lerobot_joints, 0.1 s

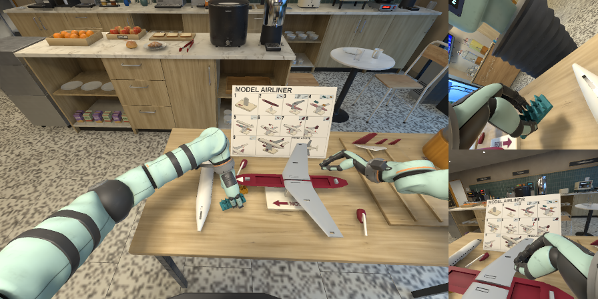R joints 59 90 -88 104 34 9 109, 487 -316 170, 13 76 -64, 98 -17 0, 0, tips 12 35 103, 18 42 106, 4 41 105. L joints 60 14 -53 65 127 -111 -70, 420 -30 82, 7 -16 -98, 91 41 0, 25, tips 12 -19 105, 18 -56 106, 4 -57 105. Torso joints 318. Base. Head 0 42. Camera 106 -3 630, 70 0 -71, 0 -100 0
{"right_j1.pos": 59.1, "right_j2.pos": 89.7, "right_j3.pos": -88.1, "right_j4.pos": 104.4, "right_j5.pos": 34.3, "right_j6.pos": 9.1, "right_j7.pos": 108.5, "right_grip.pos": 0, "right_thumb_x.pos": 12.4, "right_thumb_y.pos": 34.9, "right_thumb_z.pos": 103.2, "right_index_x.pos": 18.2, "right_index_y.pos": 42.2, "right_index_z.pos": 105.5, "right_middle_x.pos": 3.9, "right_middle_y.pos": 40.8, "right_middle_z.pos": 104.7, "left_j1.pos": 60.2, "left_j2.pos": 14.4, "left_j3.pos": -52.8, "left_j4.pos": 65.0, "left_j5.pos": 127.2, "left_j6.pos": -110.8, "left_j7.pos": -70.1, "left_grip.pos": 31, "left_thumb_x.pos": 12.5, "left_thumb_y.pos": -19.0, "left_thumb_z.pos": 104.7, "left_index_x.pos": 18.0, "left_index_y.pos": -56.1, "left_index_z.pos": 105.8, "left_middle_x.pos": 3.9, "left_middle_y.pos": -57.4, "left_middle_z.pos": 105.2, "t1.pos": 317.8, "forward.pos": 0.0, "left.pos": 0.0, "turn_left.pos": 0.0, "pan.pos": 0.0, "tilt.pos": 42.0}

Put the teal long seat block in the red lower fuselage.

{"right_j1.pos": 59.0, "right_j2.pos": 89.8, "right_j3.pos": -88.1, "right_j4.pos": 104.5, "right_j5.pos": 34.3, "right_j6.pos": 9.1, "right_j7.pos": 108.5, "right_grip.pos": 0, "right_thumb_x.pos": 13.2, "right_thumb_y.pos": 37.8, "right_thumb_z.pos": 102.3, "right_index_x.pos": 17.8, "right_index_y.pos": 39.7, "right_index_z.pos": 105.2, "right_middle_x.pos": 3.9, "right_middle_y.pos": 40.4, "right_middle_z.pos": 104.5, "left_j1.pos": 58.0, "left_j2.pos": 17.1, "left_j3.pos": -52.2, "left_j4.pos": 72.0, "left_j5.pos": 123.9, "left_j6.pos": -105.5, "left_j7.pos": -63.7, "left_grip.pos": 13, "left_thumb_x.pos": 13.8, "left_thumb_y.pos": -30.1, "left_thumb_z.pos": 102.7, "left_index_x.pos": 17.5, "left_index_y.pos": -47.7, "left_index_z.pos": 103.7, "left_middle_x.pos": 3.8, "left_middle_y.pos": -54.5, "left_middle_z.pos": 104.2, "t1.pos": 317.9, "forward.pos": 0.0, "left.pos": 0.0, "turn_left.pos": 0.0, "pan.pos": 0.0, "tilt.pos": 42.0}
